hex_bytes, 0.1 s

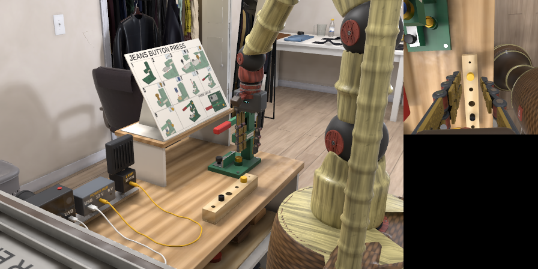R 145 510 1231, 0 100 0, 84 0 -55, 36. Base. Camera 668, 0 36 93, 100 0 0

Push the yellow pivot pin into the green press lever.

7BD7FD893800800800BB0800800800
